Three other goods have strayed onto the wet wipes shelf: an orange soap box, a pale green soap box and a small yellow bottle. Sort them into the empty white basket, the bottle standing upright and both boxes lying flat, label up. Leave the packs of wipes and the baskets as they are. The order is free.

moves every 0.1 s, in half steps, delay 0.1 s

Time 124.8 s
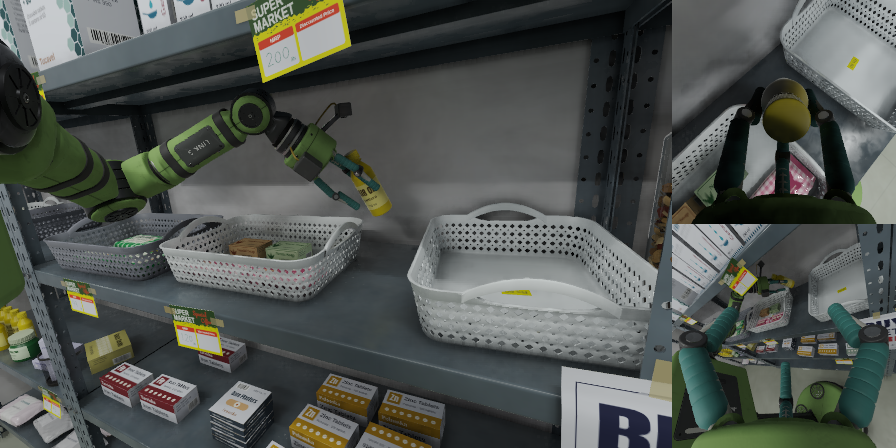C515 R515474274508522597599509490102e496504165 L513522402574565518553460425047e406511394

L590510416498506504500e618538495
L594516406498506508500e641562476
L599520400497506514500
L595524394497506518500
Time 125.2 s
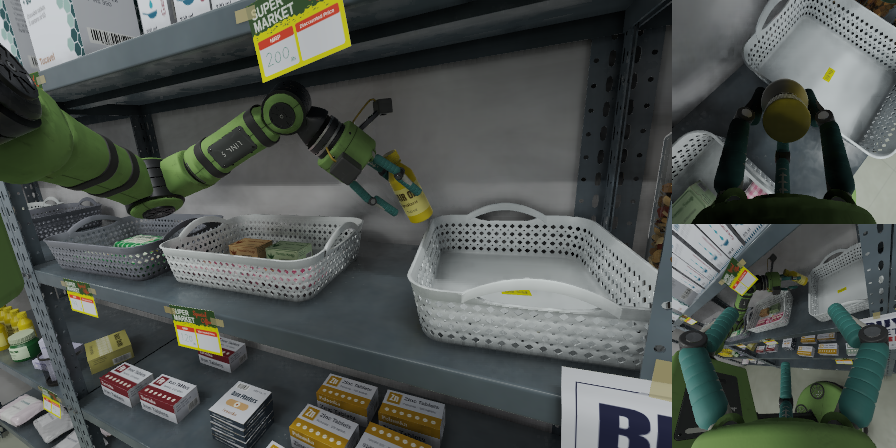C515 R515473274508522597599509490102e496504165 L528523388574566515551460424047e424514394

L591528390497506522500
L585532388497506524500
L581536388497506528500
L579538390495506532500
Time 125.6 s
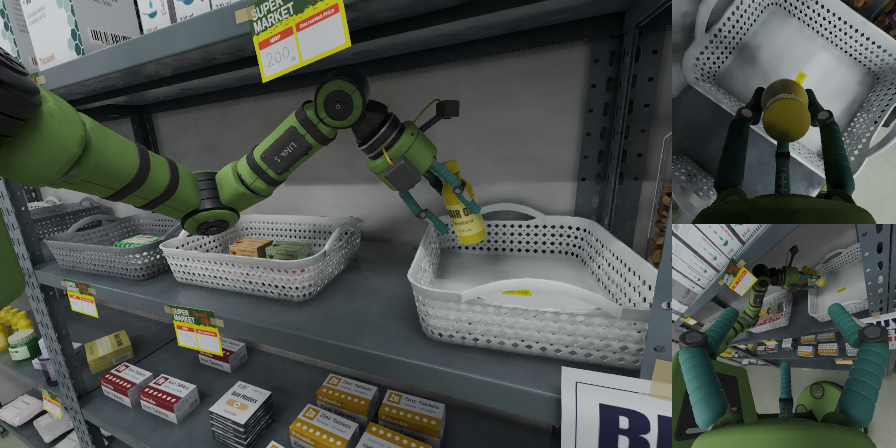C515 R515473274508522597599509490102e497504165 L544528370566574512553465422047e449520385

L577542387494504534500
L571546391494504534500
L563550399497504530500
L550550420497504524500
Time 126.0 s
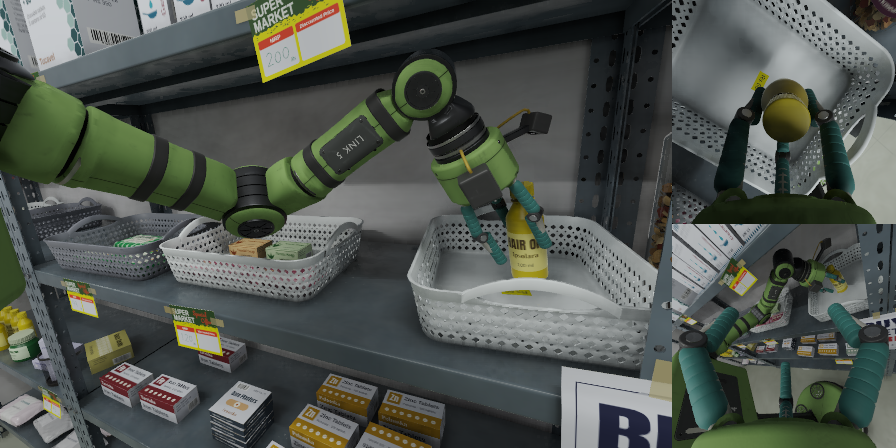C515 R515474274508522597599509490102e497504165 L557535351550586508556474422047e470518371

L533546443497502518500
L519540469498502510500
L509530486
L502520496
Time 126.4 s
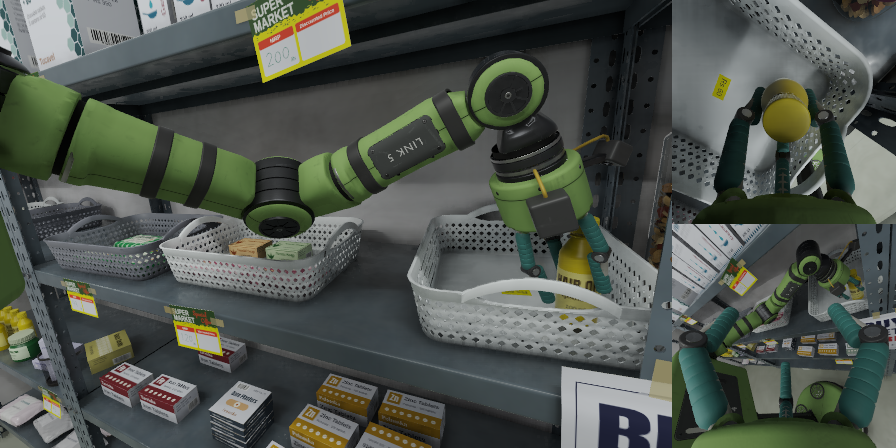C515 R515474274508522597599509490102e496504165 L563543339539592506558480421047e480516360

L500510498500500500500
hold
hold
hold
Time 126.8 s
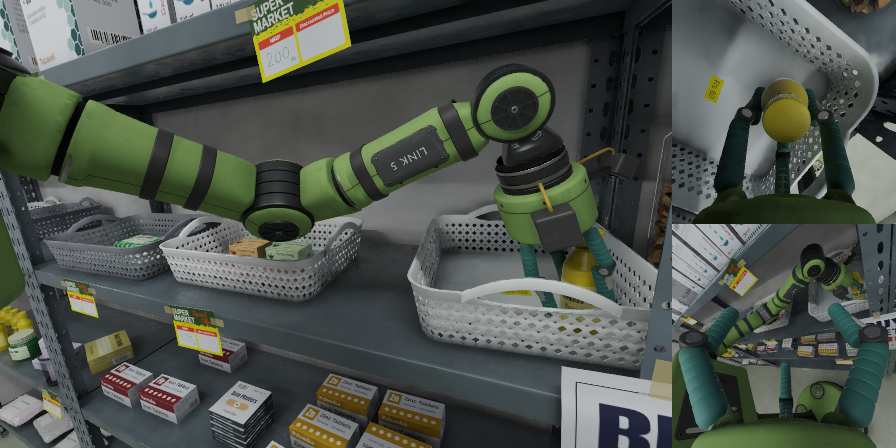C515 R515473274508522597599509490102e496504165 L564546339539592506558480421047e480516360

L500500500500500500540
L500500500500500500540
L500500500500500500540
hold
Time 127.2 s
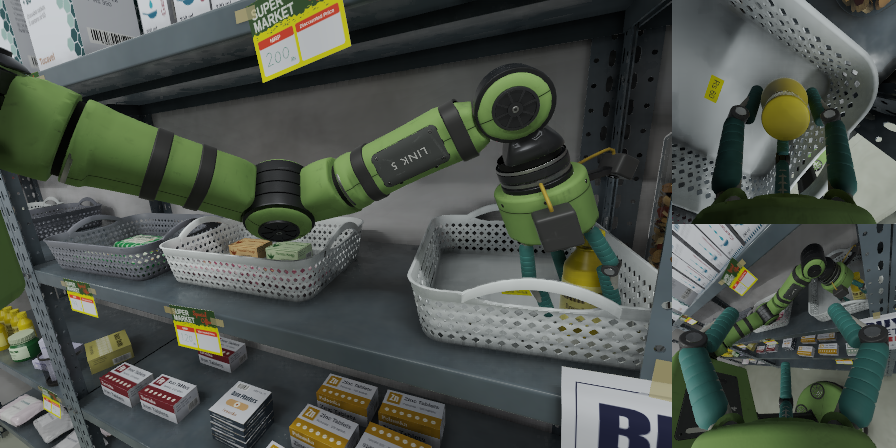C515 R515474274508522597599509490102e496504165 L564546339539592506558481421066e480516359

hold
hold
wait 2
L486478501496502498500
L470456507492504494500
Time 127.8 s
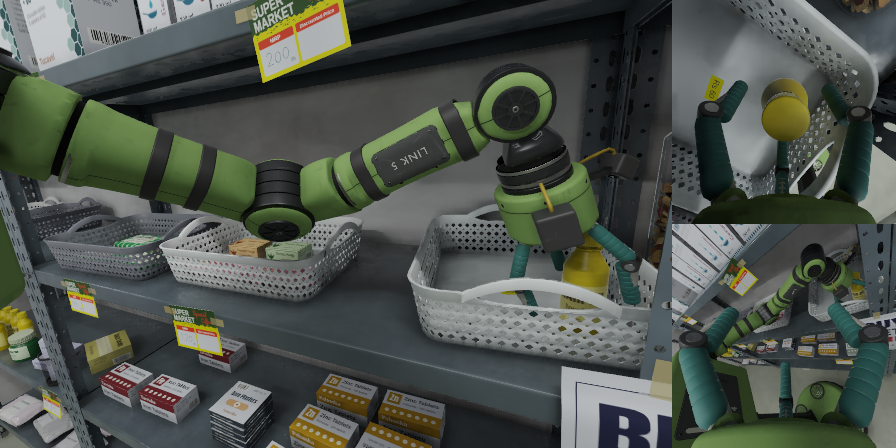C515 R515473274508522597599509490102e497504165 L564546339539592506558481421089e480516359

L445438519485508485500
L426438537477512479500
L410444552471514473500
L401450564469512471500
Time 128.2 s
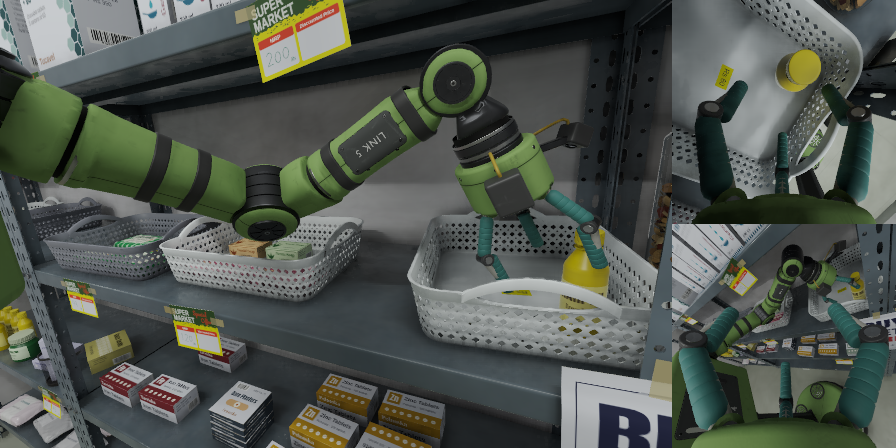C515 R515474274508522597599509490102e497504165 L555536342547588495552468421089e474518367

L393460571475508473500
L390466577481504477500
L388474579487500481500
L388480581491494486500
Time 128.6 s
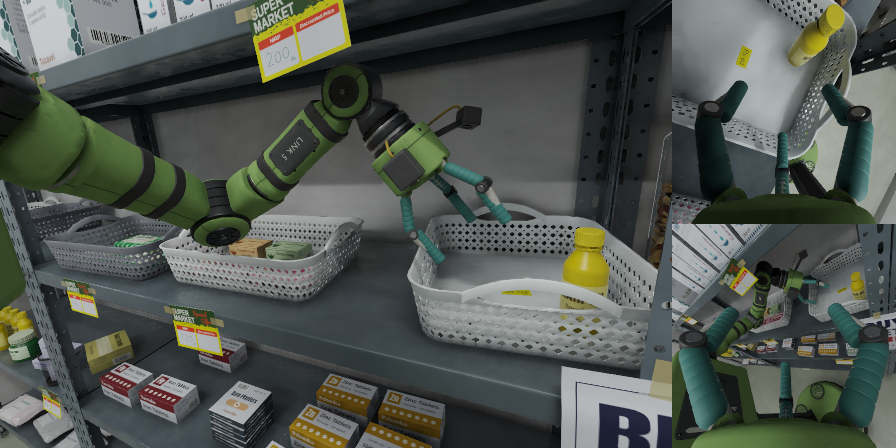C515 R515473274508522597599509490102e496504165 L537529354559578481542450424089e451523382

L386486583494490490500
L386490583498486494500
L384496583502486498500
L386502581506484502500e364478500
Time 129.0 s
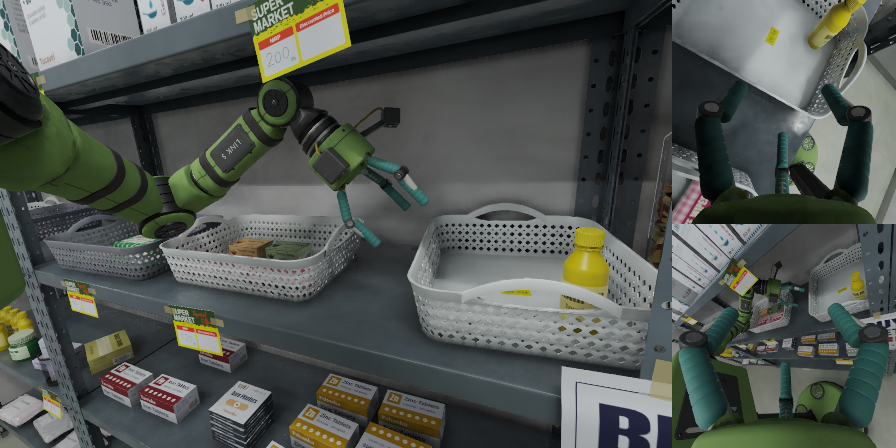C515 R515473274508522597599509490102e497504165 L519527368566573483543445429089e425520391

L386512583508480506500e385504477
L388520585510478510500
L390530591509476514500
L393536595511474519500
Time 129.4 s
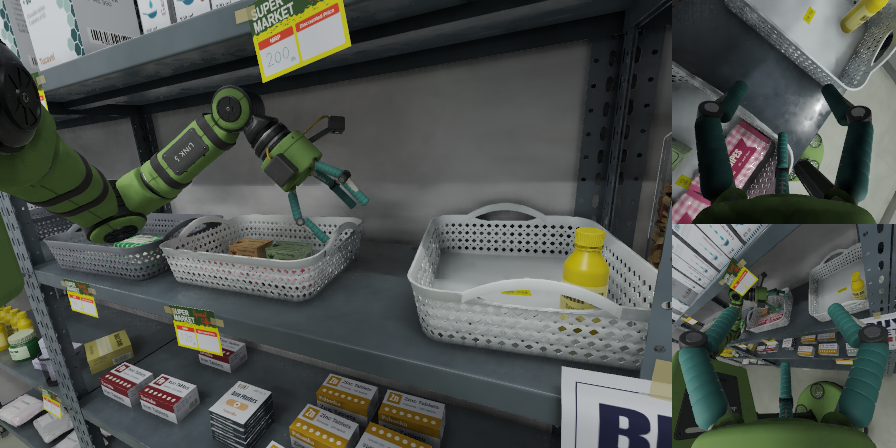C515 R515473274508522597599509490102e496504165 L498529384565576494553450432089e401521387

L397538601513472523500
L401538606515472529500
L405530610515470533500
L409520610514470535500
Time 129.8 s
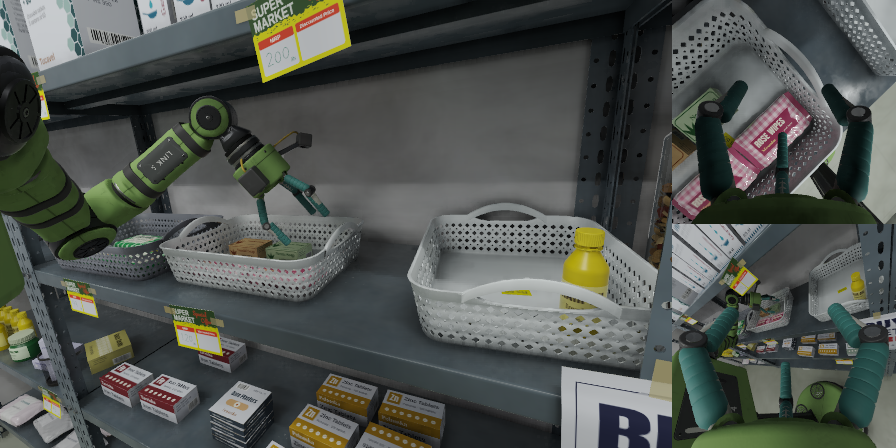C515 R515473274508522597599509490102e496504165 L483534399555583507567461437089e394523382

L421512600512472535500
L436508587511478531500
L457512566507482524500
L474514547505488516500
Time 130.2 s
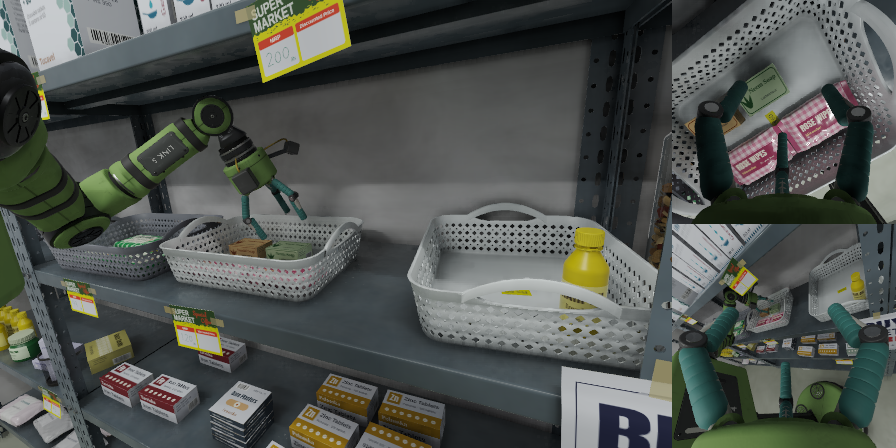C515 R515473274508522597599509490102e496504165 L471536415538590520581478446089e391519384

L489518528504492510500
L497514514
L502510506
hold
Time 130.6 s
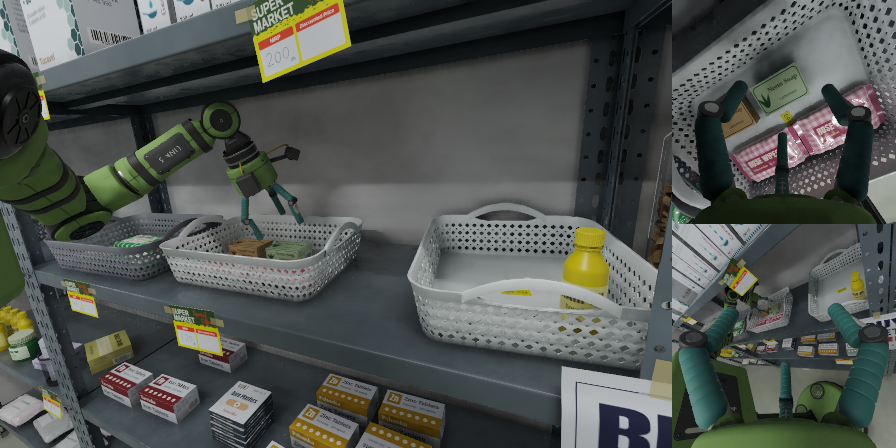C515 R515474274508522597599509490102e496504165 L469539420531592523584484449089e391517386

L500502500
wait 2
L508518500496500502507
L514538503490500506500
L522560505486500507500
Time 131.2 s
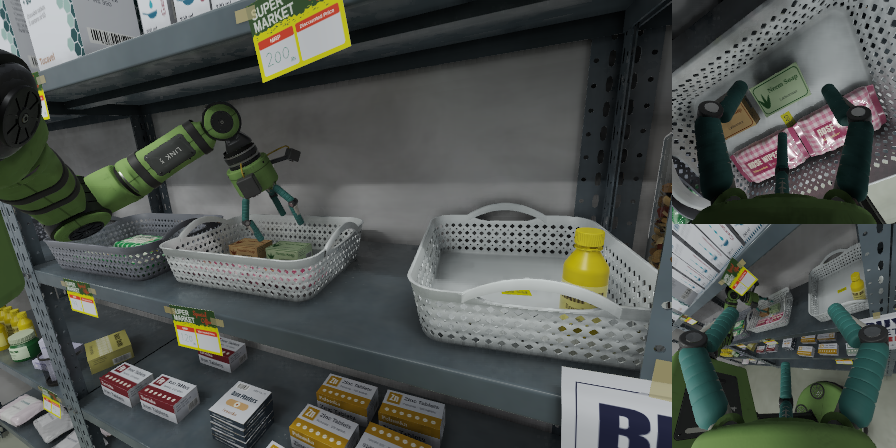C515 R515473274508522597599509490102e496504165 L469539420531592523585484449092e392517386

L522568507484502507500
L518562509488502505500
L508548508492500504500
L502526504496500502500
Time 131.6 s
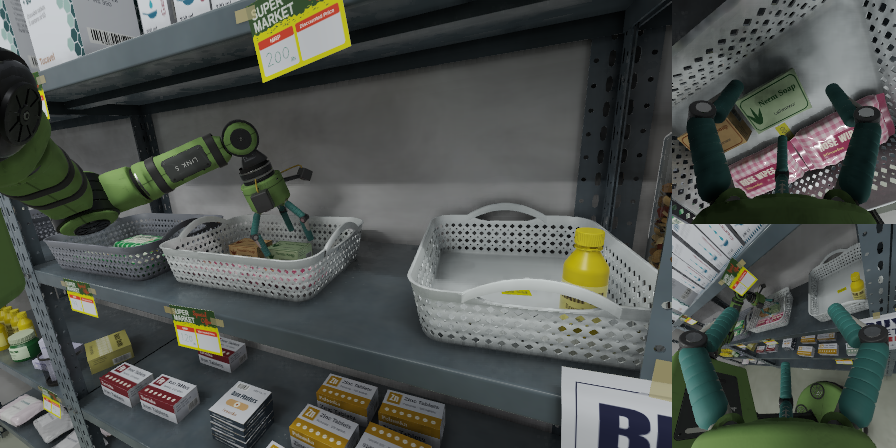C515 R515474274508522597599509490102e496504165 L473550421527595515585484450096e394515388

L500512502
hold
hold
hold
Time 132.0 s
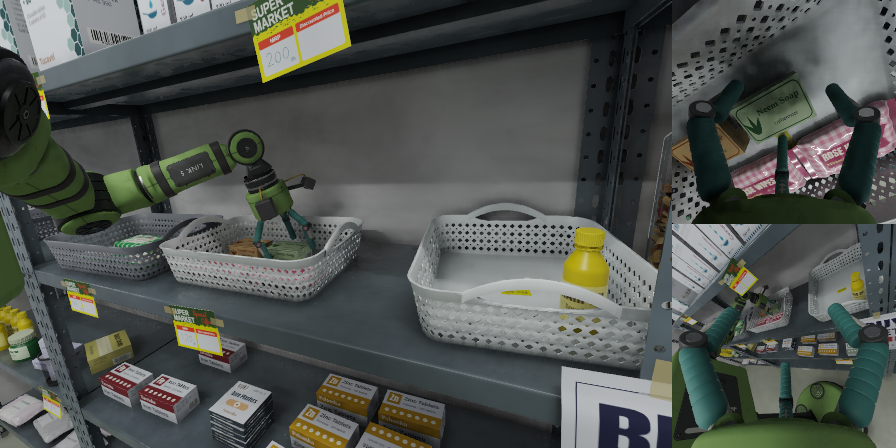C515 R515473274508522597599509490102e496504165 L473553421526596513585484450096e395515388

L502500500500500500460
L502500498500500500460
L504500498500500500460
L504498498500500500460
L504500496500500500460
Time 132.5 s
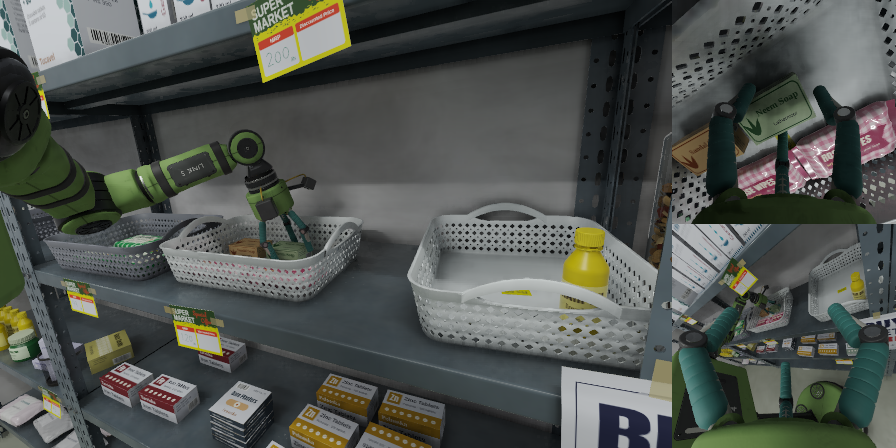C515 R515473274508522597599509490102e496504165 L473553421526596514585484450069e395515388

L504496498500500500460
L508478498500500496460
L514454497502500492500
L532434493505500482500
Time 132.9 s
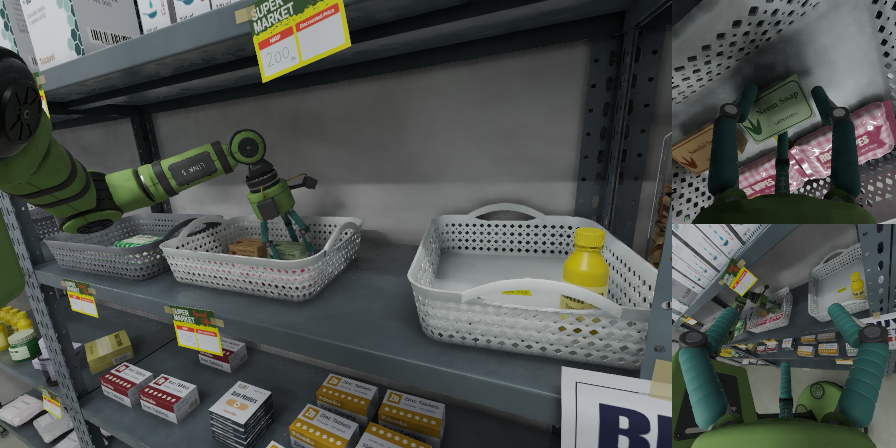C515 R515474274508522597599509490102e496504165 L474553421526596513585483450068e396515388

L551426488507500472500
L559436489507500470500
L555450489505500472500
L536470494503500482500
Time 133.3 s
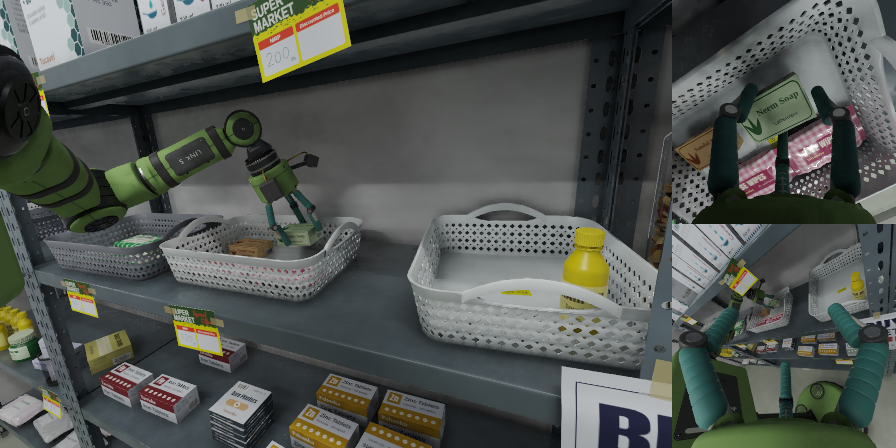C515 R515473274508522597599509490102e496504165 L481541419538591516582474450068e397515389

L518486497
hold
hold
hold
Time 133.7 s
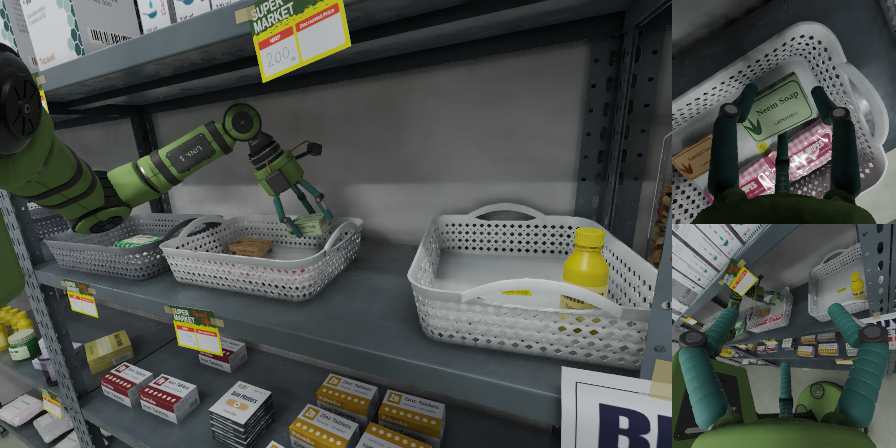C515 R515473274508522597599509490102e496504165 L486538418545587517580468449068e398515389

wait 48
L522486495504500490500
L549472488507500480500
L585454480509500468500
L609444473510498462500
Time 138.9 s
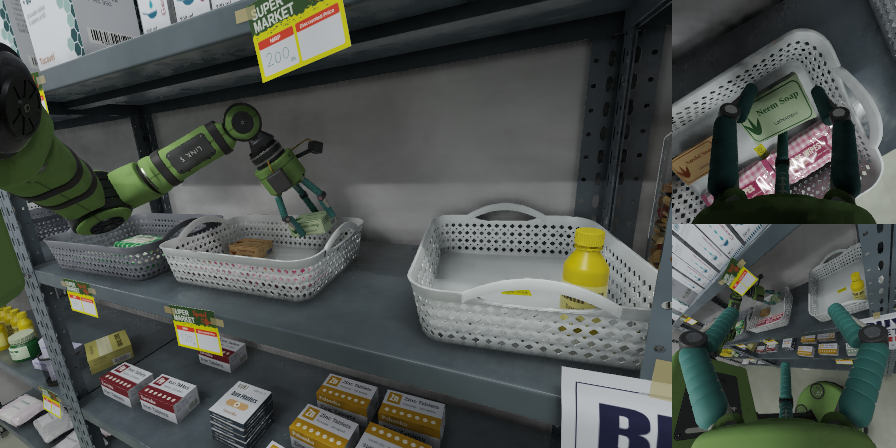C515 R515473274508522597599509490102e496504165 L488536418549585519579466449068e399516389

L626442470510498462500
L634446466510498464500
L634456464507500472500
L634466464505500476500
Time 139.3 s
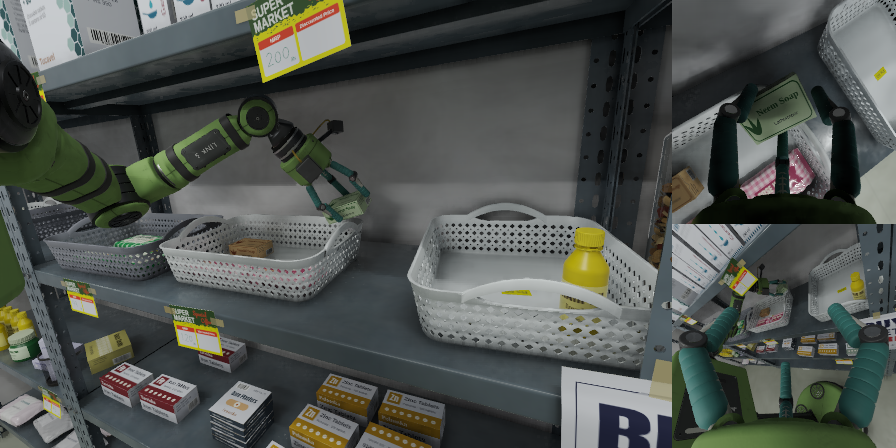C515 R515474274508522597599509490102e496504165 L508527413564573524572454448068e407514393

L634476462505500484500
L636484460503498488500
L638492454502498496500
L638502452500496504500
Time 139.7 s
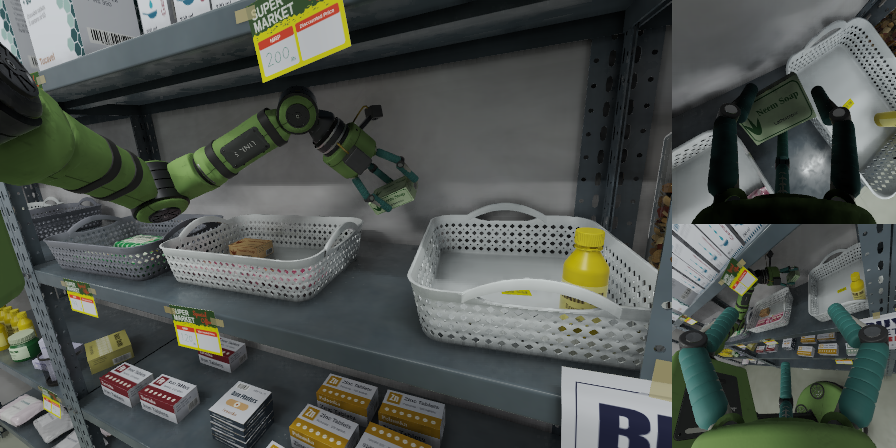C515 R515473274508522597599509490102e496504165 L530523407572565526567448447068e425515394

L633520448495496516500
L623536448493496526500
L598554450488494536500
L572564457486494541500
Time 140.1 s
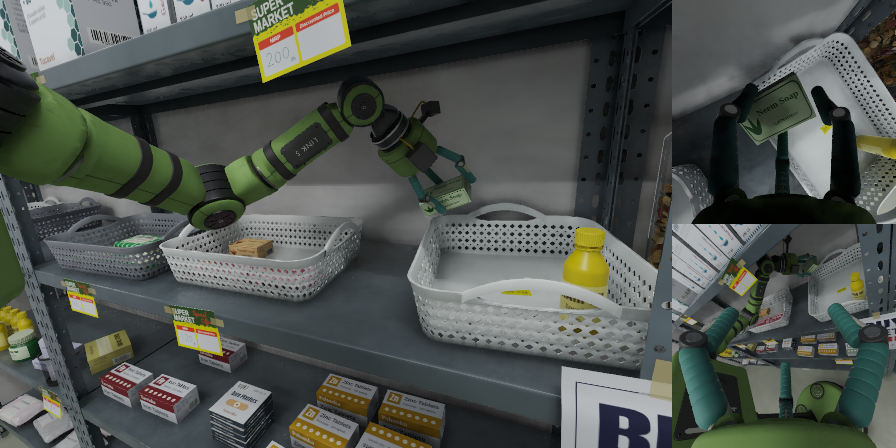C515 R515473274508522597599509490102e496504165 L552525399566570526571451449068e451517386

L544572464484494545500
L521576471484494547500
L507582474486494545500
L501582480486496541500
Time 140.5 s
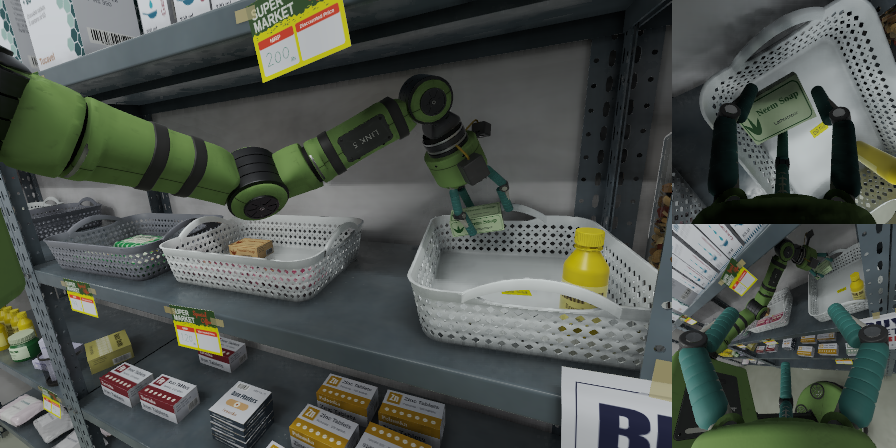C515 R515474274508522597599509490102e496504165 L562537393546586522583467455068e470511376

L499574484491496532500
L496560490493498522500e529480475
L496542494
L498528498498500504500
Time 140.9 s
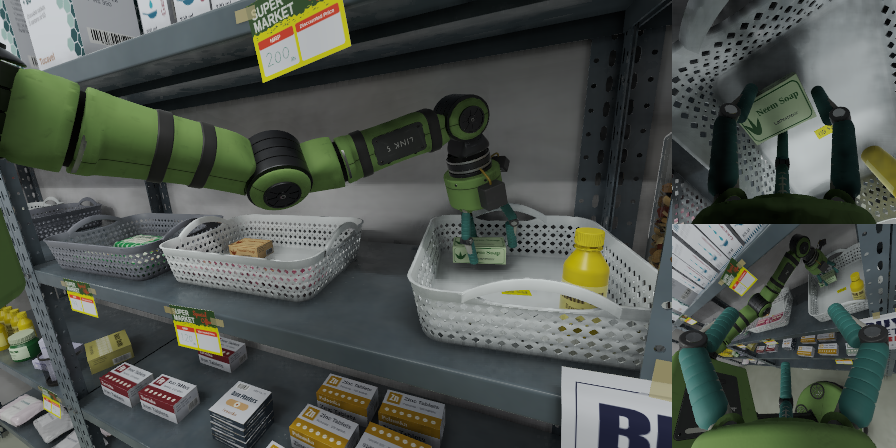C515 R515474274508522597599509490102e496504165 L562551390526595516590483459068e479506368

L498514500
hold
hold
hold
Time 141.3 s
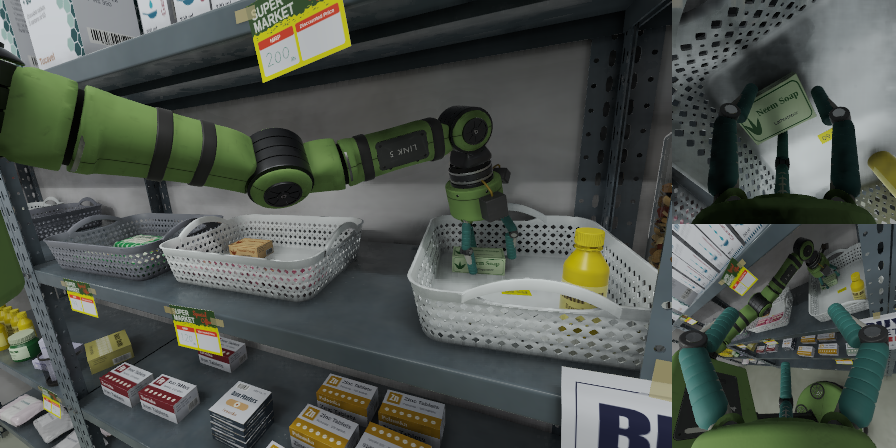C515 R515474274508522597599509490102e496504165 L562553389525596516590483459068e479507368

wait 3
L500502500500500500520
hold
hold
L500500500
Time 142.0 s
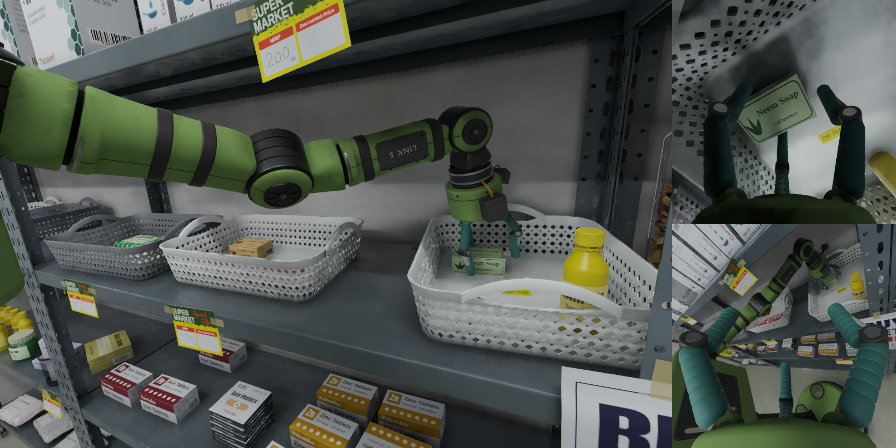C515 R515474274508522597599509490102e496504165 L562553390525596516590483459088e479507368

hold
hold
L492472500502500496500
L484446499504500490500
L476424505509502478500
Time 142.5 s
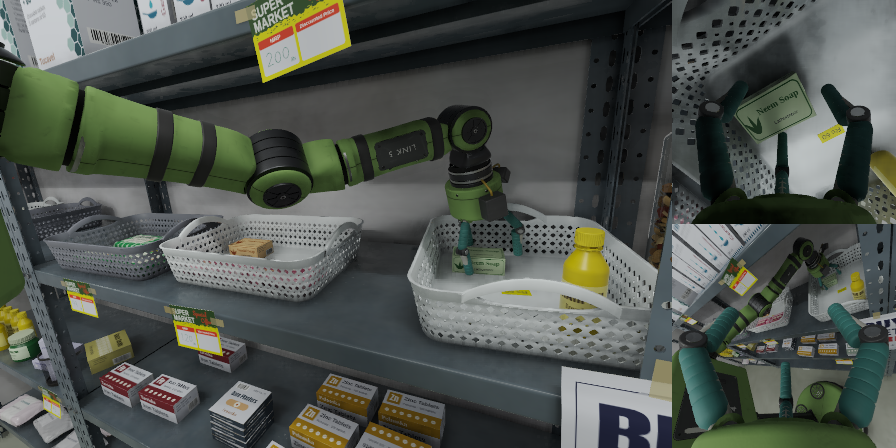C515 R515474274508522597599509490102e496504165 L561551389526595516590483459088e479507369

L469420513512504466500
L467424521516504459500
L467430524518504455500
L467438524520504455500
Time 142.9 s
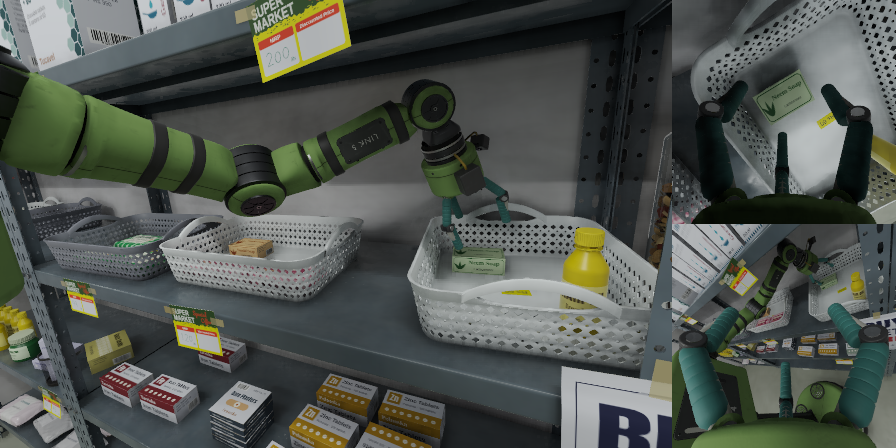C515 R515473274508522597599509490102e496504165 L556538391543587523584469456088e468511378

L467442526520504455500
L463448528522502455500
L458452532522500457500
L452460536524498457500
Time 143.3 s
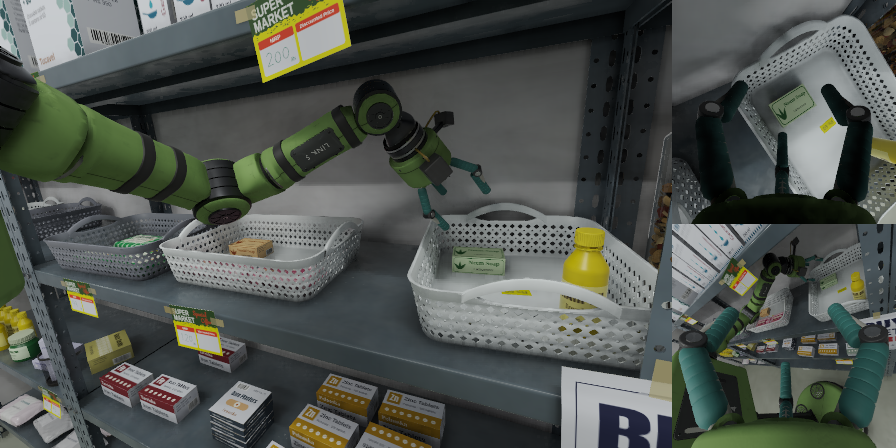C515 R515474274508522597599509490102e496504165 L550529396565569531573454450088e451515386

L446464542526498459500
L428472551528496461500
L411478556530494465500
L397486555525494477500e365482514
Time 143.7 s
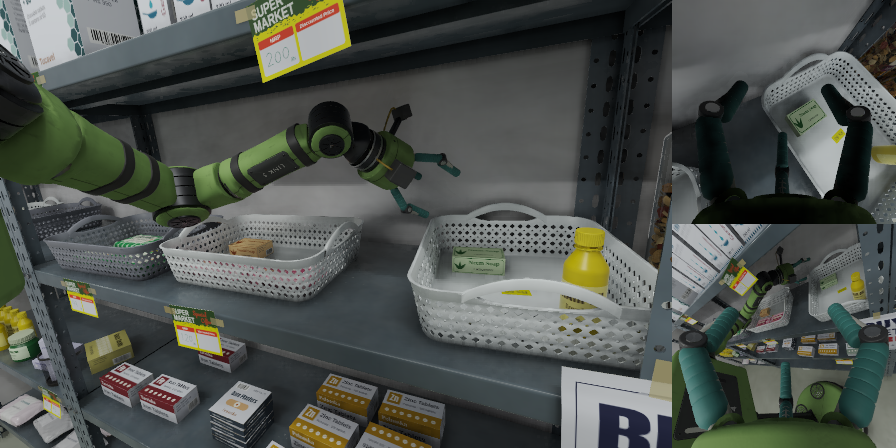C515 R515474274508522597599509490102e496504165 L541523404578547541562446444088e433517392

L396492551519494489500e382506493
L388502549512492501500e389512481
L380512550508492510500e391516469
L367520552503490520500e391500469
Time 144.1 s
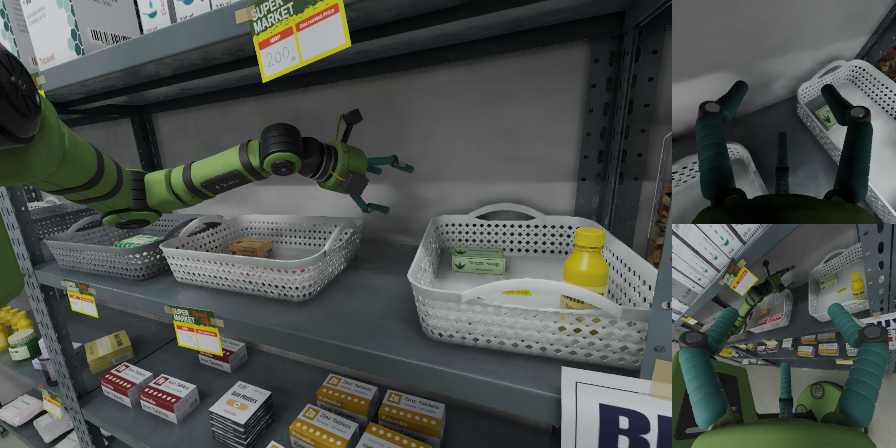C515 R515473274508522597599509490102e496504165 L523522412580536548560447440088e412516392

L362526550497492528500e395494467
L358532543492492536500e405486468
L358536537488494539500
L358536534486496543500
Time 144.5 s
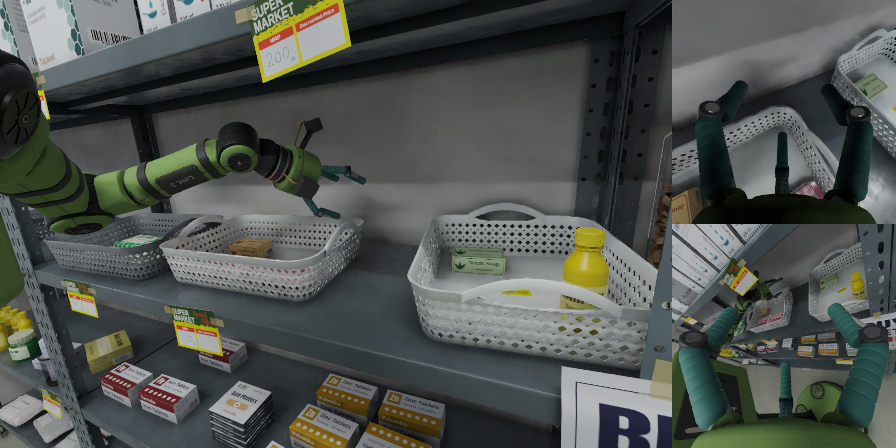C515 R515473274508522597599509490102e496504165 L500526420572548550569456443088e393515387

L358536532484496547500
L359534528482498549500
L361530524480498549500
L365528520478498549500e465478486
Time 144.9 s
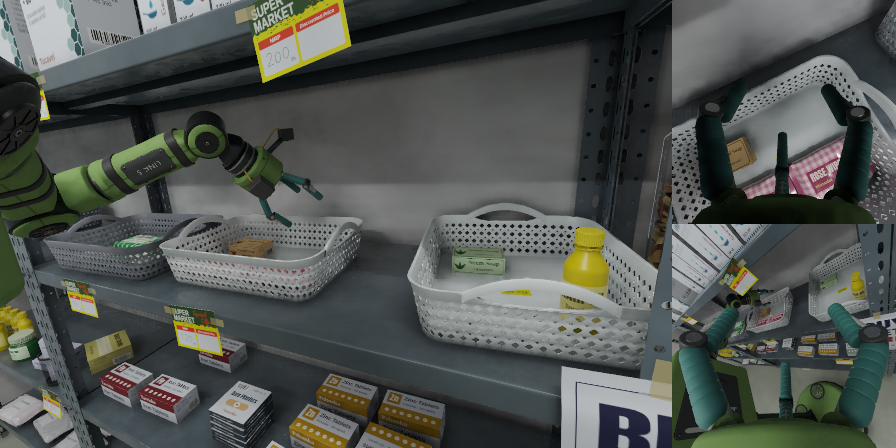C515 R515473274508522597599509490102e496504165 L477531425556568547579471446088e382513382

L369524518478498547500e478488489
L379524516478498545500e488494493
L393522515480498541500e496496498
L417524512482498533500
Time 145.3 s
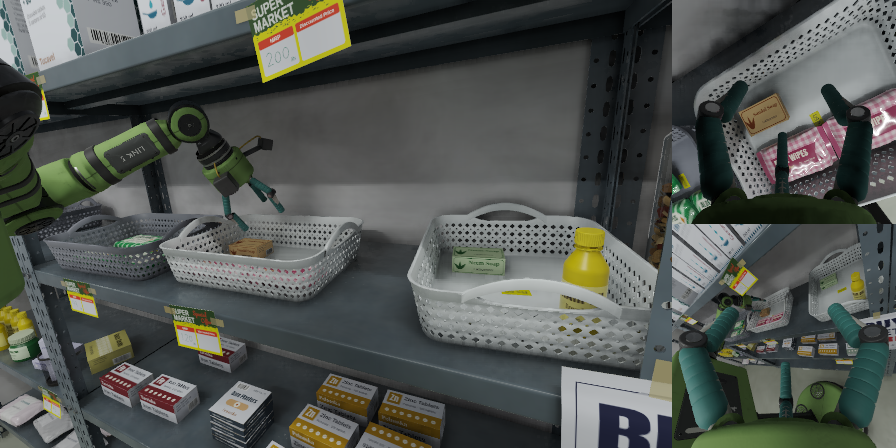C515 R515473274508522597599509490102e496504165 L456534428536585538585487449088e377511379

L440526509487498525500
L464524508491500516500
L482522505
L492516504498500504500
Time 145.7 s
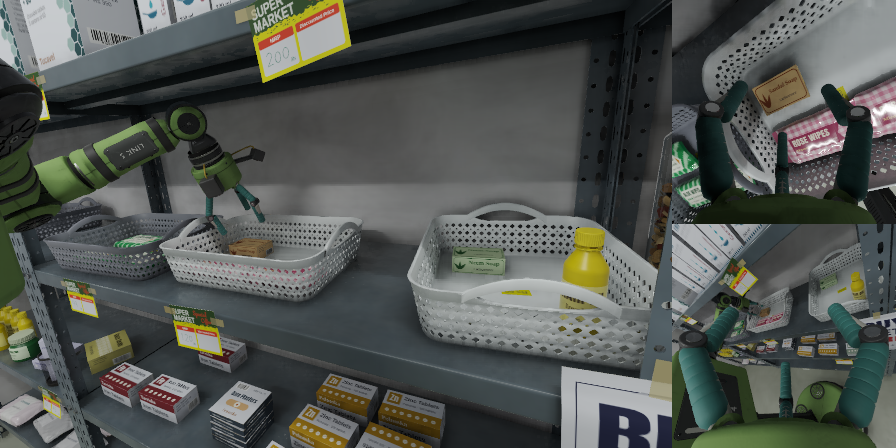C515 R515474274508522597599509490102e496504165 L447538430524591533586496450088e377510379

hold
hold
L500500500
hold
L500500500500500500507
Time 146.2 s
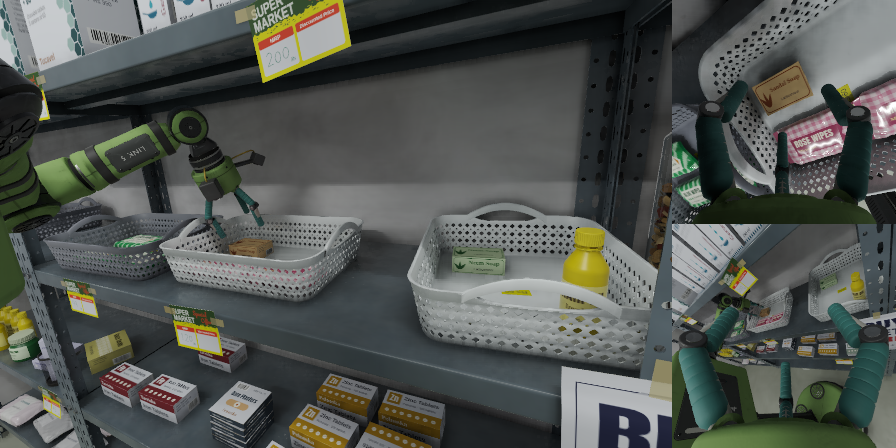C515 R515473274508522597599509490102e496504165 L446539431523592532587496450088e376510379

L504510502496500502500
L510528504488500501500
L516550507482500503500
L520566509478498505500
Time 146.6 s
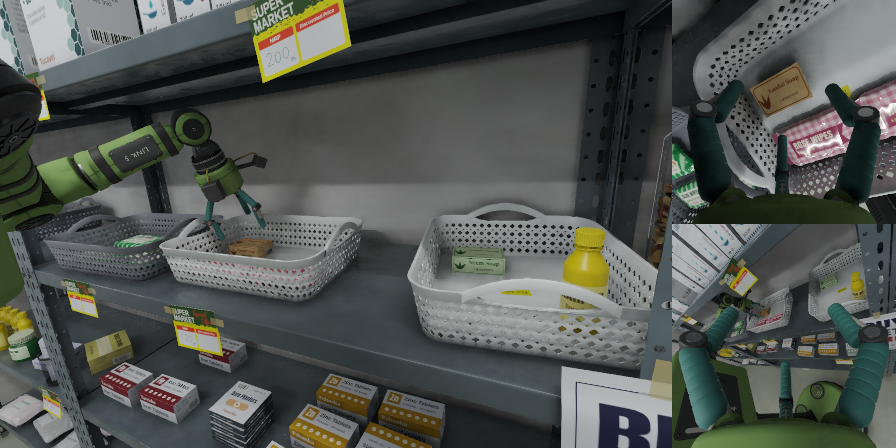C515 R515473274508522597599509490102e496504165 L447542431522593529587495450095e377510380

L516566511480498505500
L510556510484500503500
L504538508
hold
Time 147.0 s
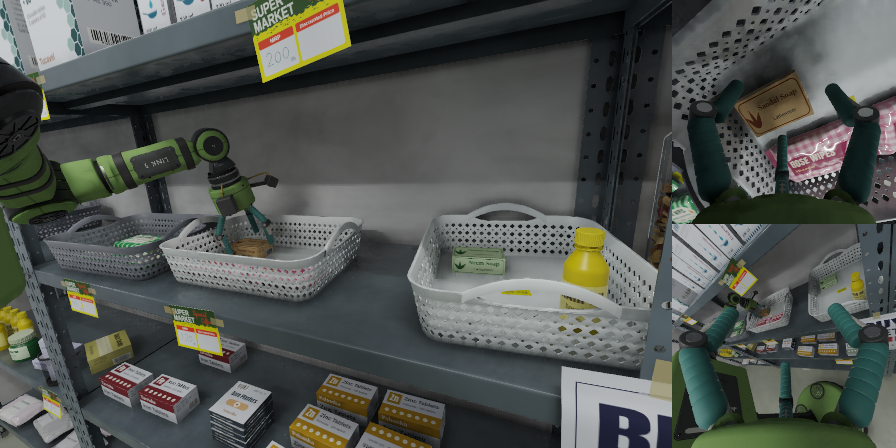C515 R515474274508522597599509490102e496504165 L450552433519596518587492452095e381509383

L500506500500500500500
hold
hold
L500500500500500500460
L500500500500500500460
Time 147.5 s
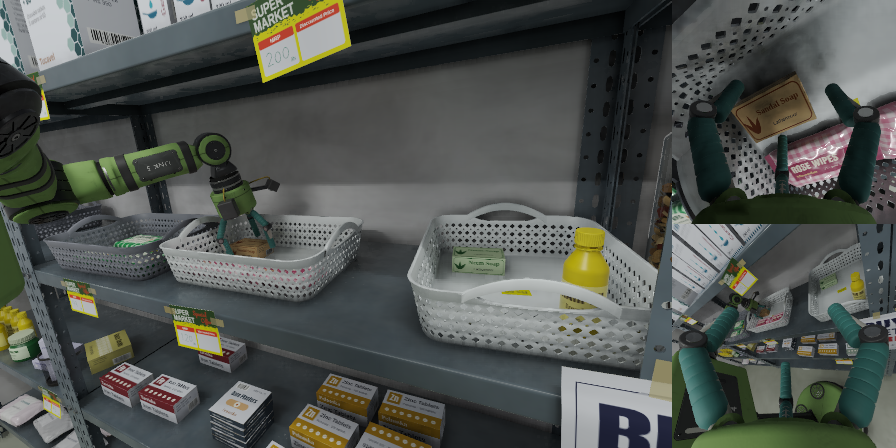C515 R515474274508522597599509490102e496504165 L450554433519597518587492451095e382509384

L502500500500500500460
L504500498500500500460
L504502498500500500460
L504502498498500500460
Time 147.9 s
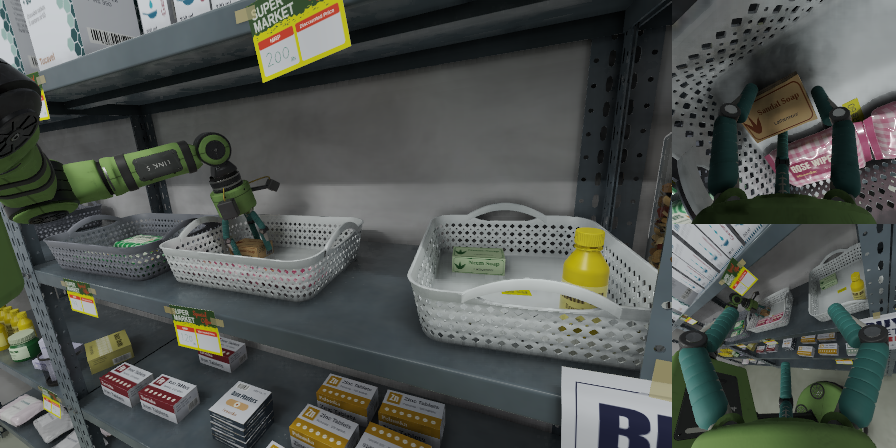C515 R515473274508522597599509490102e496504165 L450553433519597518587492451068e382509384

L506498498500500500460
L512478497502500494500
L522456493507502486500
L541438486511502474500
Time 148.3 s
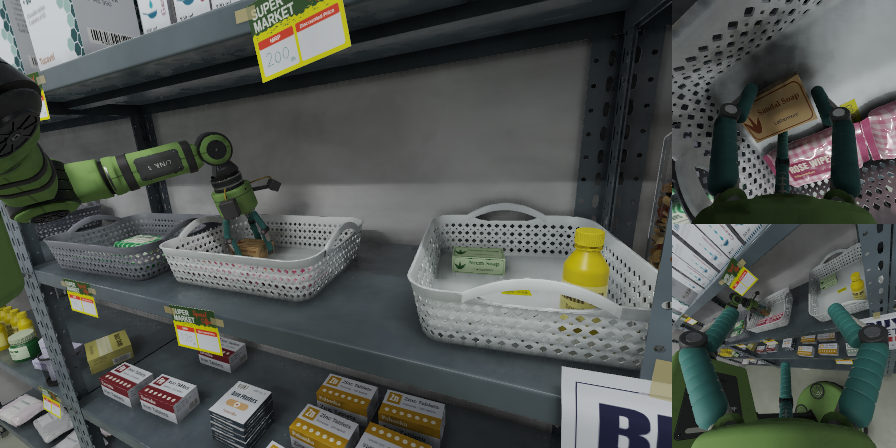C515 R515474274508522597599509490102e496504165 L451553433519596518587492451068e382508384

L557438479516502467500
L573446473520502459500
L579456474520502457500
L577466476518502461500e497530480
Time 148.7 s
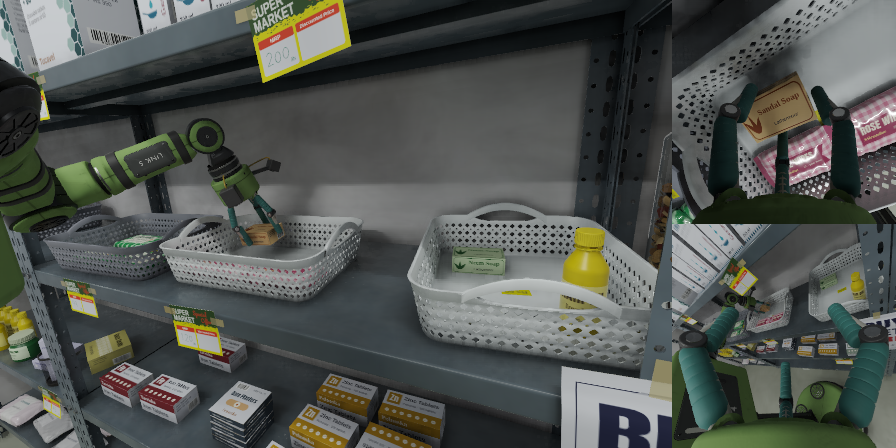C515 R515473274508522597599509490102e496504165 L459543430535590525584481449068e381512382

L565472479515502469500e499522486
L543482486511500480500
hold
L506496498500500496500
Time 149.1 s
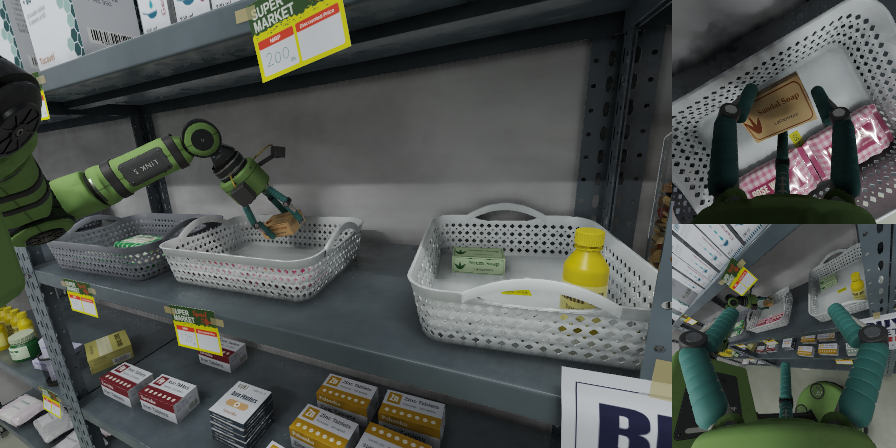C515 R515474274508522597599509490102e496504165 L470538426552579533579470446068e381516379

L500500500
hold
hold
hold
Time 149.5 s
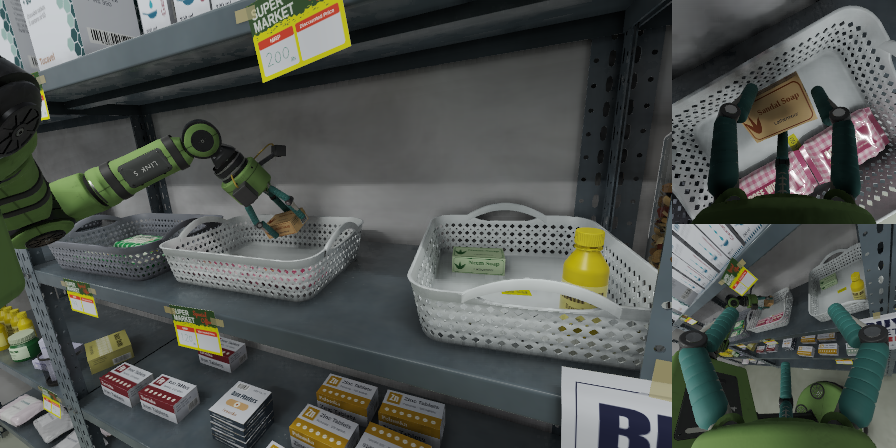C515 R515473274508522597599509490102e496504165 L471538426554578533578469446068e381517379

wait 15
L522490493504500492500
L547480484509500482500
L583468472515500471500
L608460463518500467500
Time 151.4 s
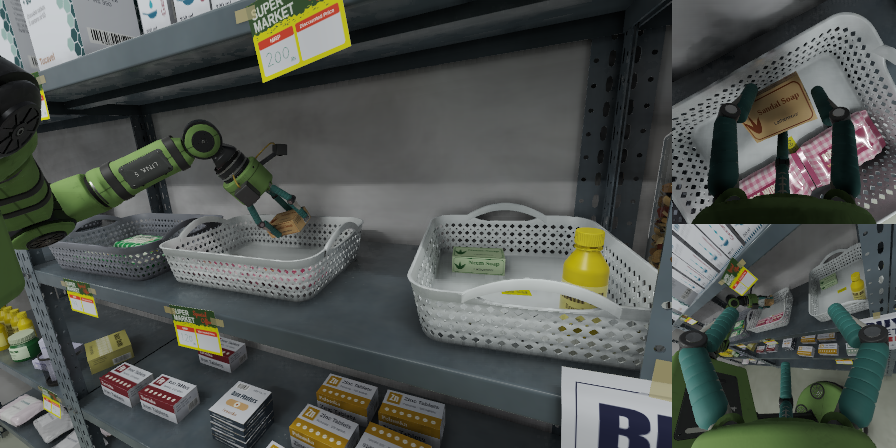C515 R515473274508522597599509490102e496504165 L474537425556575534577467446068e382517379

L624456458518500467500
L630454454515498471500e564494543
L632458450511498476500
L629460446509498482500
